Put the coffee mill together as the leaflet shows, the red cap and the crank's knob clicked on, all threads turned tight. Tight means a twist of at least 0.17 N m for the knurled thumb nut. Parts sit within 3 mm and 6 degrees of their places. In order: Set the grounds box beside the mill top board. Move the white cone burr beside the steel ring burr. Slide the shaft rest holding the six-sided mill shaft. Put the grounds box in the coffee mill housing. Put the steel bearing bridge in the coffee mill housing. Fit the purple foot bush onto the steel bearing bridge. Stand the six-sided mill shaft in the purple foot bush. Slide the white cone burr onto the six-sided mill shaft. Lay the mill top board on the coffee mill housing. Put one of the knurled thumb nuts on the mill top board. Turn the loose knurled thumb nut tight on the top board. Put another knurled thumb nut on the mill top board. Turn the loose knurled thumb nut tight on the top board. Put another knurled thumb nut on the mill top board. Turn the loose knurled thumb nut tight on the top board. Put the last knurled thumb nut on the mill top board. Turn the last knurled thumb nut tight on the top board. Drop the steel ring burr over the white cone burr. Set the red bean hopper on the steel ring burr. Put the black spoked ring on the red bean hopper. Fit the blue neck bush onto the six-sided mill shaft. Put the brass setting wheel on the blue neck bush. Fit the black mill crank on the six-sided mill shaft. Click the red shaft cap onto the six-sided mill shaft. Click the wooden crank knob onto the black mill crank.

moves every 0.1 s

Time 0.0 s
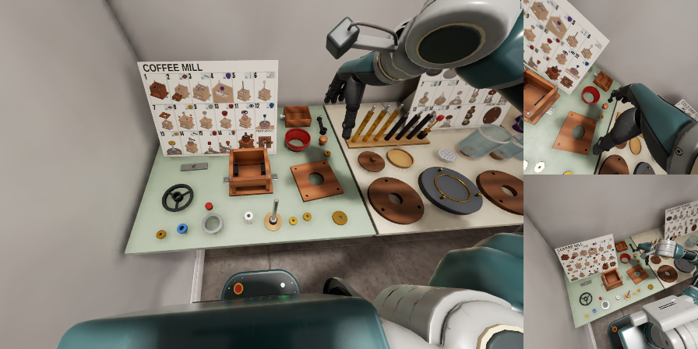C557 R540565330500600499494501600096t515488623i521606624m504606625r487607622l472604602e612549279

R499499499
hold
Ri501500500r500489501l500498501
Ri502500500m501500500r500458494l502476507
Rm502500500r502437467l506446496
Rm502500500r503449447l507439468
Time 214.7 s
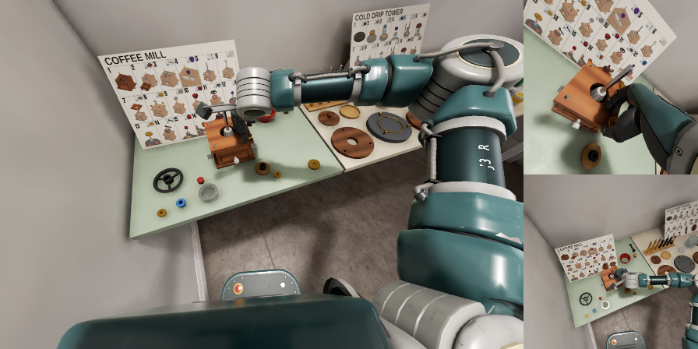C557 R483601350501600499468501595030t514523625i524569625m506569626r490541566l479539559e573539314

R521499488e522498489
R536500505t501501500e533499483
R525501519
R501501521t499499500
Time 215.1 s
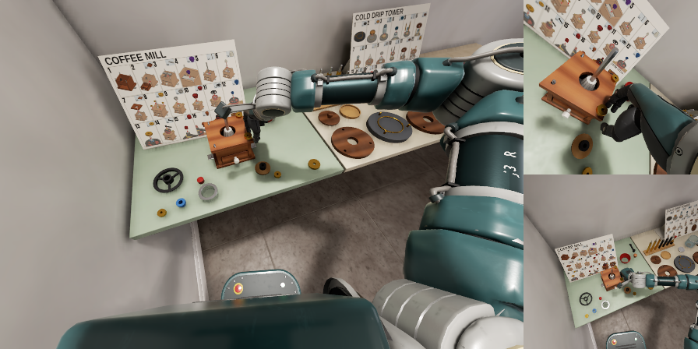C557 R492601353500600499468501595029t516525624i524570625m506569626r490541566l479539559e580539310

R476499511
R467500495
R477499479
R494499474t507507500
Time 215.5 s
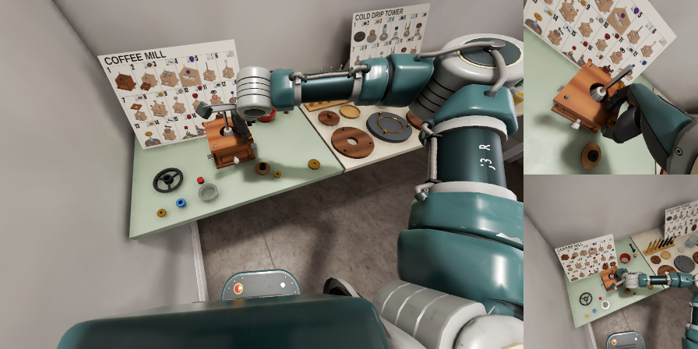C557 R483601350501600499468501595030t514523624i524569625m506569626r490541566l479539559e573539314

R521499487e522498489
R536500505t501501500e531500484
R525501519
R503501523m499495498
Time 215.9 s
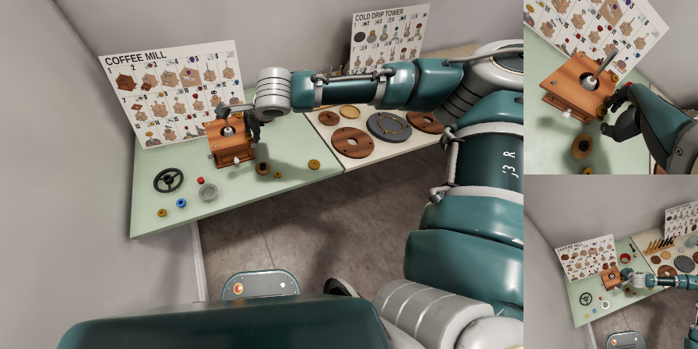C557 R492601353500600499468501595029t515525624i524570625m506569626r490541566l479539559e580539310

R491500516m500499499
hold
hold
hold
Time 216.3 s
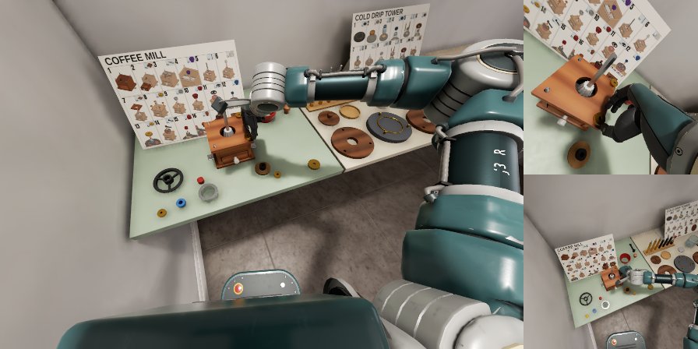C557 R491601356500600499468501595029t515524624i524568625m506568625r490541566l479539559e578539312

R485500494
R472500488
R475499478e484496507
R491499473t510505500e498496500
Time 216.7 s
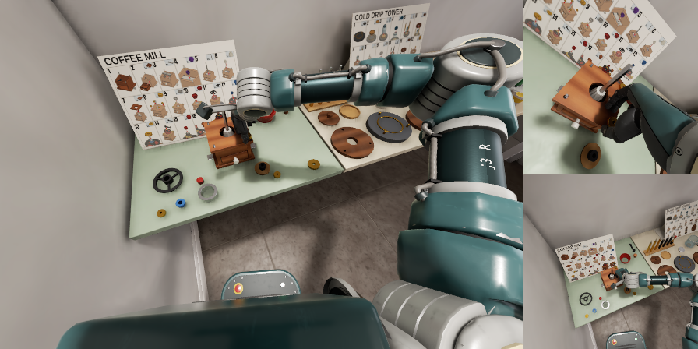C557 R483601350501600499468501595030t514523624i524568625m506568625r490541566l479539559e573539314

R519499487501500500500e523498489
R537500506t500501500
R526501520
R501501522
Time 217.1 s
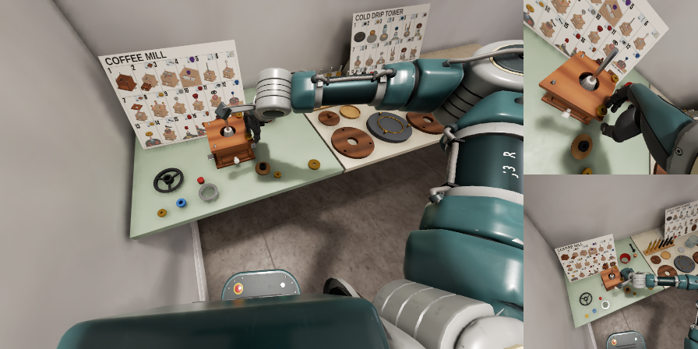C557 R492601353500600500468500595029t515525624i524569625m506569625r490541566l479539559e580539310

R476499510m500499500
R467499495
R477499479e486495506
R493499474t509507500
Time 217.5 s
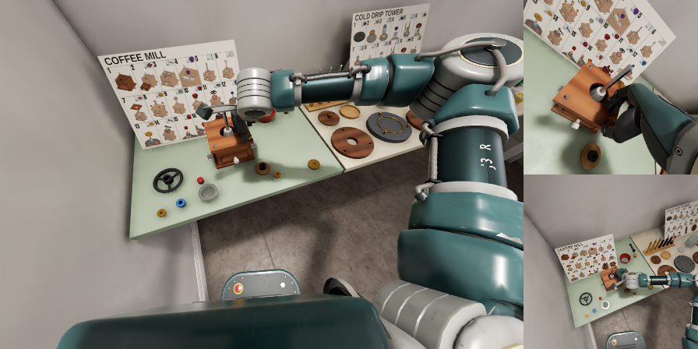C557 R483601350500600500467501595030t514523624i524569625m506568625r490541566l479539559e573538314

R520500487
R536500506t501501500
R526500520t499500500m499496499
R502500522m499495499
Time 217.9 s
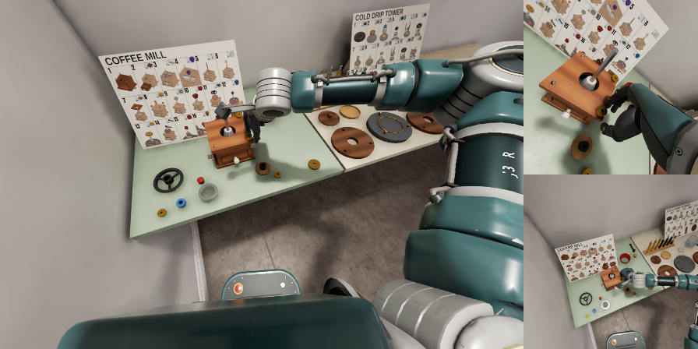C557 R492601353500600500468500595029t515525624i524569625m506569625r490541566l479539559e580539310

R476500510m500499500e477498512
R467500495e472497513
R477499479m500501500e485495506
R493498474t509507500
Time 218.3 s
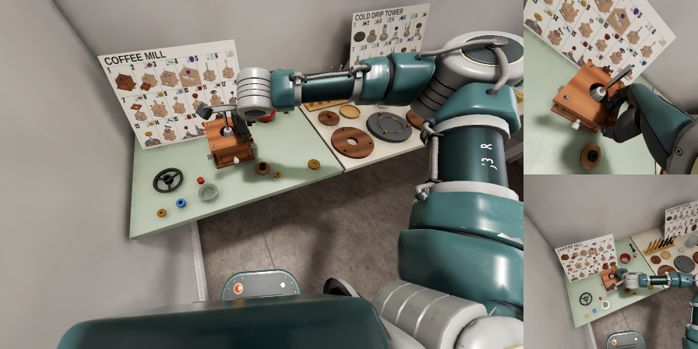C557 R484601350501600500467501595030t514523625i524568625m506569625r490541566l479539559e573538314

R520499487
R535500504t501501500
R520502511
R494503508t499500500m499495499
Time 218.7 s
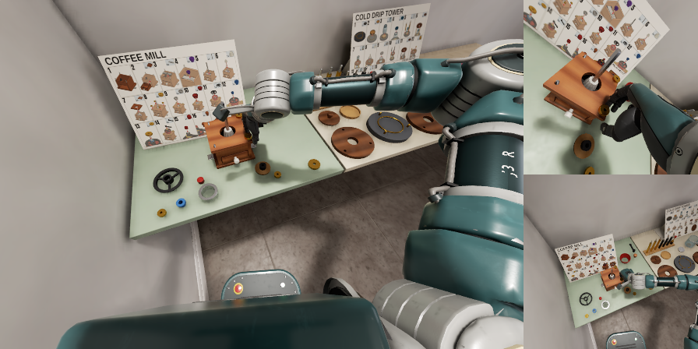C557 R491601351500600500468500595030t516525625i524571626m506570625r490541566l479539559e580539310

R483501503i499495499m500499500
hold
hold
Ri500501500
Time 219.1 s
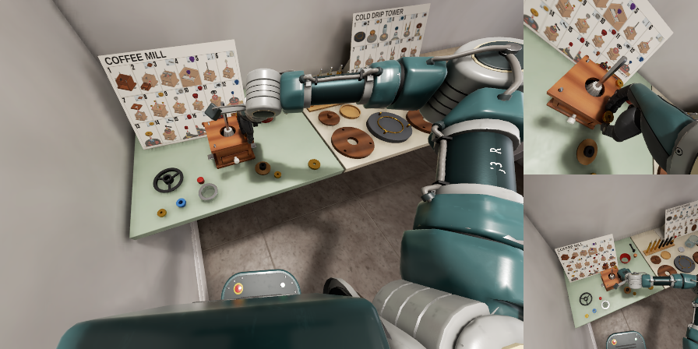C557 R488601352500600500468500595028t515525625i524568625m506569625r490541566l479539559e576539312

hold
hold
R500500499t500503500i500498500m500497500
R501499499t500506500i500496500m500495500
Rm500495500
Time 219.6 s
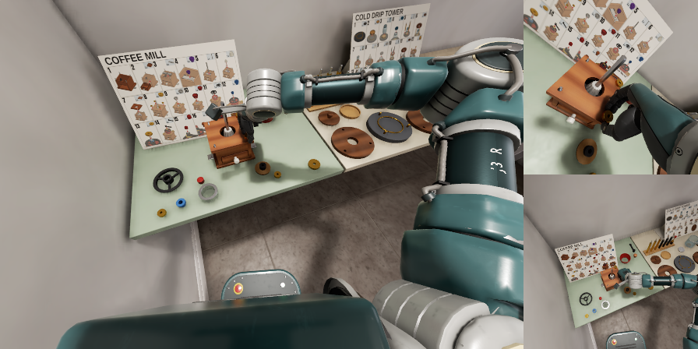C557 R488601352500600500468501595024t515527625i524567625m506566625r490541566l479539559e577539312

Rt500505500i500496500m500495500
Rt500500499i500496500m500495500
Ri500501500m500498500
Rt501515496i499495499m500495498r500500499l500500499
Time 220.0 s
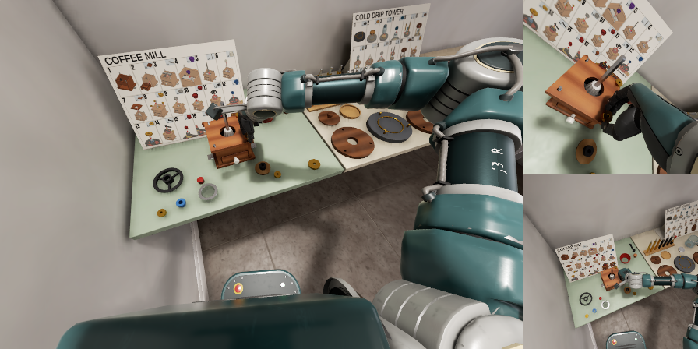C557 R488601352500600500468500595020t515528624i524565625m506562626r490541566l479539559e577539312

Rt503529490i498489496m499490494r500500497l500500497
R499500498500502500500i498488496m499489494
R499500499500513500500t502523492i499490497m500490496r500500497e490496504
R498499500500526500500t502524491i498488496m500490496r500500497l501501498
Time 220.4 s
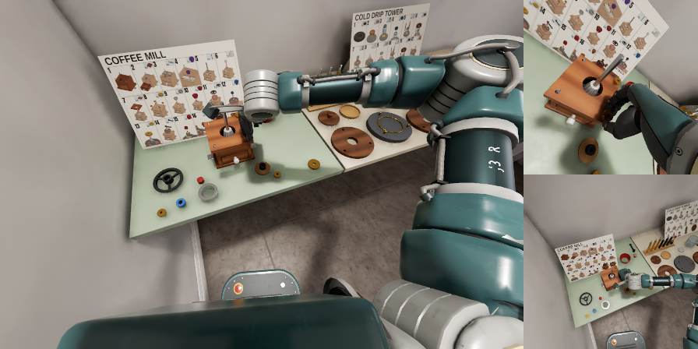C557 R488601352500600499479501598015t514532624i524564625m506561625r490540562l479539556e575539313

R498499500500533499500t503525490l501501498
R498499500500534499500t505527489i498487496m499488495r500500497l501501498
R498499501501534500500t509530487i498486495m500486493l500500498e469496510
R498499501501534500500t511533484i498485494m500485492r500501497l500500498
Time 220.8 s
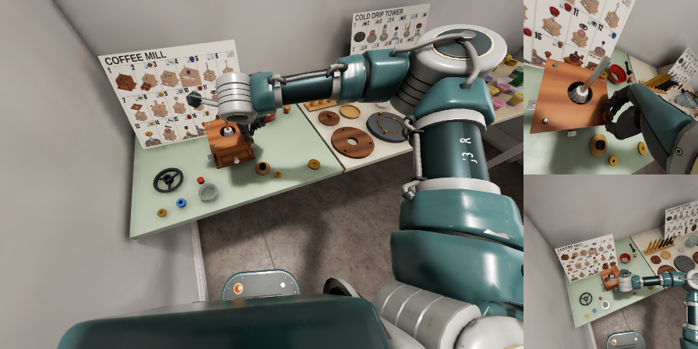C557 R488601352500600500526500597013t508533623i524561624m507561625r490540559l479540554e564537317

R498499501500534499500t513534484m499484492l500500498
R498499501500532499500t515534484i497488495r500501498l500501498
R499499501500521500500r500501498
R499498501501509500500t518533485
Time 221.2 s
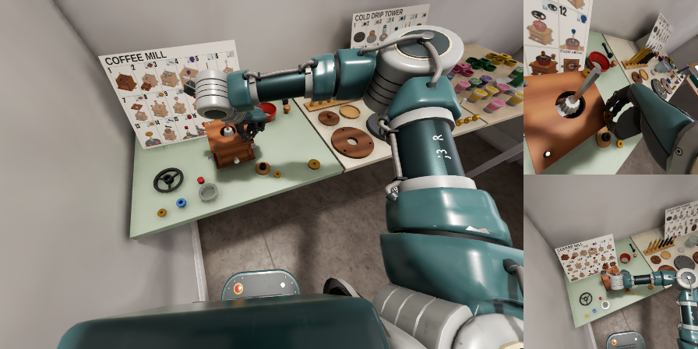C557 R488602352501600499557500582010t506535622i525561624m505559624r490542557l478541552e554538320

Rt519532485i496486495m501488494r500501499
R498498501500501500500
Rt520533484r500501499
hold
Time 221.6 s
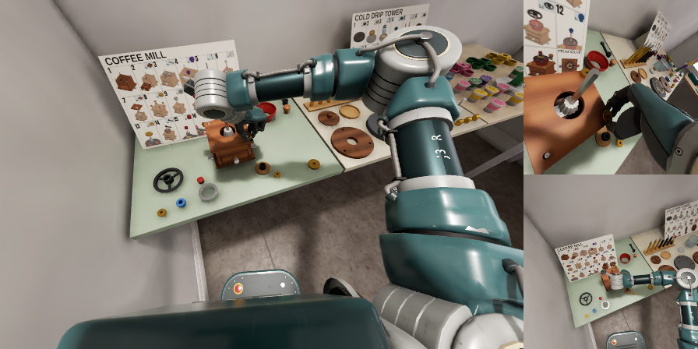C557 R488602352501600499559500581011t508534623i524562625m506558623r490543556l478541551e553538320

Rt515526490i498488496m500491496
Rt505509498i499496499m500497499
R497497502t499500500i500501500m500501500r500499500
Rt500499500m500501500
